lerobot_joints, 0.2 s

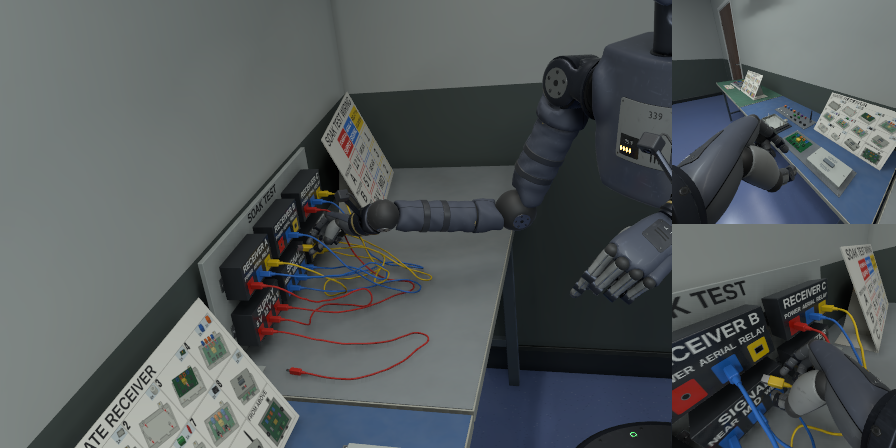R joints 12 18 18 86 -37 -59 113, 558 -601 114, 71 -32 -62, -31 -94 14, 14, tips 15 26 124, 15 68 125, 7 44 74, -10 40 66, -22 39 60. L joints 31 25 14 128 39 -98 47, 533 277 385, 41 -52 -75, -89 -40 -21, 11, tips 15 -28 124, 15 -65 126, 6 -43 74, -10 -40 66, -22 -39 59. Torso joints 758. Base. Camera 1181 953 953, -37 -82 -43, -87 47 -15
{"right_j1.pos": 12.0, "right_j2.pos": 18.3, "right_j3.pos": 18.1, "right_j4.pos": 86.1, "right_j5.pos": -36.7, "right_j6.pos": -58.6, "right_j7.pos": 113.2, "right_grip.pos": 15, "right_thumb_x.pos": 15.2, "right_thumb_y.pos": 26.2, "right_thumb_z.pos": 123.9, "right_index_x.pos": 15.4, "right_index_y.pos": 67.5, "right_index_z.pos": 125.2, "right_middle_x.pos": 6.7, "right_middle_y.pos": 43.9, "right_middle_z.pos": 74.2, "right_ring_x.pos": -9.8, "right_ring_y.pos": 40.0, "right_ring_z.pos": 66.2, "right_little_x.pos": -21.5, "right_little_y.pos": 39.5, "right_little_z.pos": 59.9, "left_j1.pos": 30.7, "left_j2.pos": 24.7, "left_j3.pos": 13.6, "left_j4.pos": 128.4, "left_j5.pos": 38.6, "left_j6.pos": -98.2, "left_j7.pos": 47.2, "left_grip.pos": 11, "left_thumb_x.pos": 14.8, "left_thumb_y.pos": -28.2, "left_thumb_z.pos": 124.2, "left_index_x.pos": 15.4, "left_index_y.pos": -64.7, "left_index_z.pos": 125.7, "left_middle_x.pos": 6.2, "left_middle_y.pos": -43.3, "left_middle_z.pos": 74.0, "left_ring_x.pos": -9.6, "left_ring_y.pos": -39.8, "left_ring_z.pos": 65.7, "left_little_x.pos": -21.7, "left_little_y.pos": -39.4, "left_little_z.pos": 59.4, "t1.pos": 757.8, "forward.pos": 0.0, "left.pos": 0.0, "turn_left.pos": 0.0}

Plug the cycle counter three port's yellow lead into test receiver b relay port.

{"right_j1.pos": 12.0, "right_j2.pos": 18.3, "right_j3.pos": 18.1, "right_j4.pos": 86.2, "right_j5.pos": -36.7, "right_j6.pos": -58.7, "right_j7.pos": 113.2, "right_grip.pos": 9, "right_thumb_x.pos": 15.2, "right_thumb_y.pos": 30.2, "right_thumb_z.pos": 123.9, "right_index_x.pos": 15.4, "right_index_y.pos": 63.5, "right_index_z.pos": 125.2, "right_middle_x.pos": 6.7, "right_middle_y.pos": 43.8, "right_middle_z.pos": 74.3, "right_ring_x.pos": -9.8, "right_ring_y.pos": 40.0, "right_ring_z.pos": 66.2, "right_little_x.pos": -21.3, "right_little_y.pos": 39.5, "right_little_z.pos": 60.0, "left_j1.pos": 30.7, "left_j2.pos": 24.7, "left_j3.pos": 13.7, "left_j4.pos": 128.4, "left_j5.pos": 38.6, "left_j6.pos": -98.2, "left_j7.pos": 47.2, "left_grip.pos": 11, "left_thumb_x.pos": 15.1, "left_thumb_y.pos": -27.8, "left_thumb_z.pos": 124.2, "left_index_x.pos": 15.2, "left_index_y.pos": -64.5, "left_index_z.pos": 125.6, "left_middle_x.pos": 6.1, "left_middle_y.pos": -43.4, "left_middle_z.pos": 74.2, "left_ring_x.pos": -9.6, "left_ring_y.pos": -39.8, "left_ring_z.pos": 65.7, "left_little_x.pos": -21.5, "left_little_y.pos": -39.4, "left_little_z.pos": 59.4, "t1.pos": 757.8, "forward.pos": 0.0, "left.pos": -0.1, "turn_left.pos": 0.0}
